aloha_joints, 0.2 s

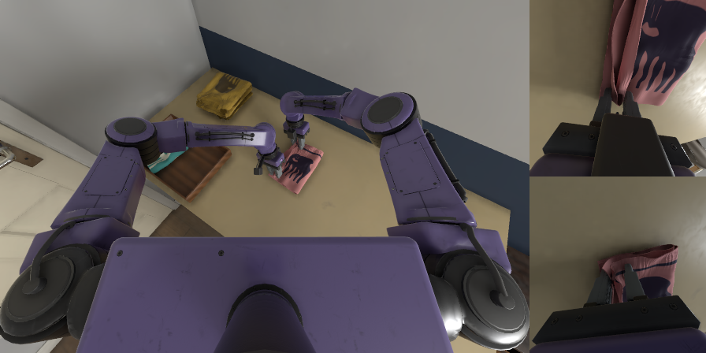R joints 92 7 45 56 -39 -86 -79, 563 -151 823, -17 -24 -96, -55 -78 29, 26. L joints 79 16 72 87 -66 -69 53, 424 -46 824, -17 -25 -95, -54 -78 30, 24. Torso joints 793. Base. Head 0 66. Camera 110 0 1485, 41 0 -91, 0 -100 0
[1.383, 0.274, 1.265, 1.523, -1.146, -1.207, 0.917, 0.25, 1.608, 0.119, 0.786, 0.982, -0.686, -1.497, -1.380, 0.28, 0.793, 0.000, 0.000, 0.000, -0.002, 1.149]

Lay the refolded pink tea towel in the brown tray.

[1.396, 0.284, 1.257, 1.524, -1.143, -1.218, 0.917, 0.25, 1.610, 0.120, 0.797, 0.982, -0.694, -1.470, -1.390, 0.28, 0.793, 0.000, 0.000, 0.000, -0.001, 1.149]
